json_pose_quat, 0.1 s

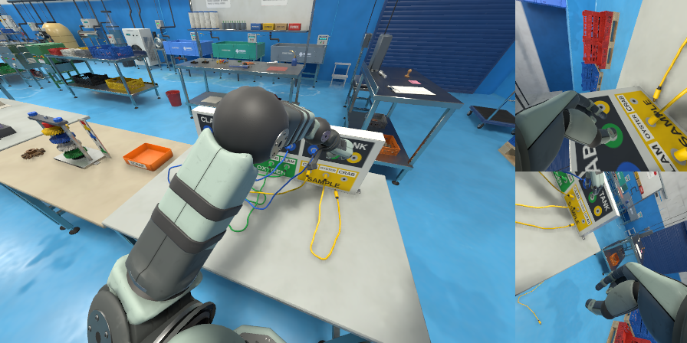R 470 -276 1077, 8 -19 -98, 90 43 -1, 11, tips 13 23 104, 13 56 105, 5 36 62, -9 34 55. L 671 102 1008, 57 23 -79, -42 91 -4, 11, tips 12 -23 104, 13 -56 105, 5 -37 62, -8 -33 55. Base. Head 35 41. Camera 123 48 1369, 61 43 -66, 57 -82 0
{"right": {"position": [0.470, -0.276, 1.077], "rotation": [0.086, 0.532, 0.841, -0.060], "gripper": 0.011, "thumb": [0.013, 0.023, 0.104], "index": [0.013, 0.056, 0.105], "middle": [0.005, 0.036, 0.062], "ring": [-0.009, 0.034, 0.055]}, "left": {"position": [0.671, 0.102, 1.008], "rotation": [0.318, -0.209, 0.923, 0.051], "gripper": 0.011, "thumb": [0.012, -0.023, 0.104], "index": [0.013, -0.056, 0.105], "middle": [0.005, -0.037, 0.062], "ring": [-0.008, -0.033, 0.055]}, "base": [0.000, 0.000, 0.000], "head": [0.611, 0.723]}

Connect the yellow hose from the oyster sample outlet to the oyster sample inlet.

{"right": {"rotation": [0.086, 0.531, 0.841, -0.060], "thumb": [0.012, 0.022, 0.104], "index": [0.012, 0.056, 0.105], "middle": [0.005, 0.036, 0.063]}, "left": {"position": [0.678, 0.067, 0.965], "rotation": [0.309, -0.214, 0.925, 0.050], "thumb": [0.013, -0.022, 0.104], "index": [0.012, -0.055, 0.105], "middle": [0.005, -0.037, 0.063], "ring": [-0.008, -0.034, 0.055]}}
